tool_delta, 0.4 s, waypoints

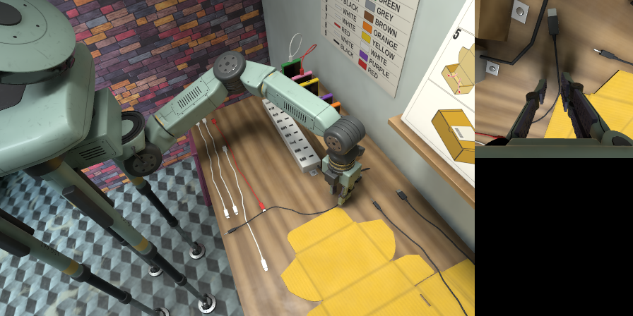R 141 766 470, 0 100 0, 64 0 -77, 26. Base. Camera 798, -16 75 64, 98 20 0

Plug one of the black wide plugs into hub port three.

R553499480500500500524 B500500500
